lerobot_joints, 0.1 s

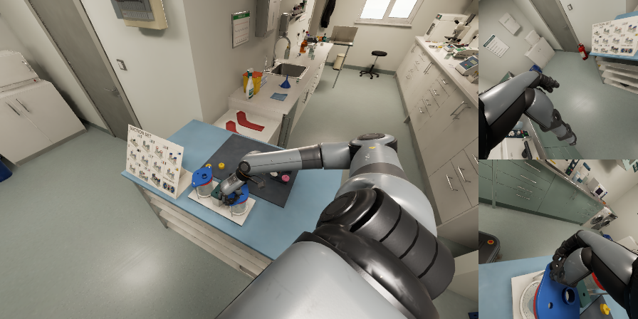R joints 21 76 -50 109 99 -39 -53, 456 -273 167, -1 -1 -100, 33 94 -1, 18, tips 17 29 123, 25 64 125, 6 63 124, -13 41 65. L joints -24 71 65 127 90 -97 16, 372 482 600, 0 0 -100, -100 0 0, 96, tips 17 13 122, 29 -106 123, 6 -107 125, -18 -107 121. Torso joints 928. Base. Head -38 45. Camera 115 -50 825, 56 -44 -71, -62 -79 0
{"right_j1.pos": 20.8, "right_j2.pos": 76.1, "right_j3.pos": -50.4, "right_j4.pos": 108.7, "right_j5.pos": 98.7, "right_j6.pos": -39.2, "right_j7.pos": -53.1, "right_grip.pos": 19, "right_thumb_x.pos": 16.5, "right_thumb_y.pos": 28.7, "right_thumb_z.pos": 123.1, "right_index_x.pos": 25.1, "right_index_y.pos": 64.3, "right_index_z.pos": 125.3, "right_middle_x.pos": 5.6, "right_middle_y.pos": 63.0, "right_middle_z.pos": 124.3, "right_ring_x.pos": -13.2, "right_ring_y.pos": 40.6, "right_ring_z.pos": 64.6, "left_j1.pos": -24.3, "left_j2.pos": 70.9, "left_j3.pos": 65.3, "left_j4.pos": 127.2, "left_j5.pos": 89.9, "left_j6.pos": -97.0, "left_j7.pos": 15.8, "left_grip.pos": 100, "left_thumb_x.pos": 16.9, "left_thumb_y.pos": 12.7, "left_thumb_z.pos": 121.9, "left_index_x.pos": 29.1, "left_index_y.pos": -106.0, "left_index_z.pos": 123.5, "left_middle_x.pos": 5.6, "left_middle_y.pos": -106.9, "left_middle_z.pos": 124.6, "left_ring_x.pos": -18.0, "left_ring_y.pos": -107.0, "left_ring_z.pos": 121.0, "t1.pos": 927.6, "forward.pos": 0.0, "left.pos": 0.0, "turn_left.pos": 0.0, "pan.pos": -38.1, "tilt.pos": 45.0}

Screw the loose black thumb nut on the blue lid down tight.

{"right_j1.pos": 15.7, "right_j2.pos": 78.6, "right_j3.pos": -51.3, "right_j4.pos": 114.5, "right_j5.pos": 78.2, "right_j6.pos": -28.0, "right_j7.pos": -23.6, "right_grip.pos": 4, "right_thumb_x.pos": 19.5, "right_thumb_y.pos": 50.7, "right_thumb_z.pos": 116.1, "right_index_x.pos": 24.1, "right_index_y.pos": 48.5, "right_index_z.pos": 119.5, "right_middle_x.pos": 5.6, "right_middle_y.pos": 52.9, "right_middle_z.pos": 120.3, "right_ring_x.pos": -13.2, "right_ring_y.pos": 40.6, "right_ring_z.pos": 61.6, "left_j1.pos": -24.3, "left_j2.pos": 71.0, "left_j3.pos": 65.2, "left_j4.pos": 127.4, "left_j5.pos": 89.8, "left_j6.pos": -96.9, "left_j7.pos": 16.0, "left_grip.pos": 100, "left_thumb_x.pos": 16.9, "left_thumb_y.pos": 12.7, "left_thumb_z.pos": 121.9, "left_index_x.pos": 29.1, "left_index_y.pos": -106.0, "left_index_z.pos": 123.5, "left_middle_x.pos": 5.6, "left_middle_y.pos": -106.9, "left_middle_z.pos": 124.6, "left_ring_x.pos": -18.0, "left_ring_y.pos": -107.0, "left_ring_z.pos": 121.0, "t1.pos": 927.9, "forward.pos": -0.1, "left.pos": -0.1, "turn_left.pos": 0.0, "pan.pos": -38.0, "tilt.pos": 45.0}
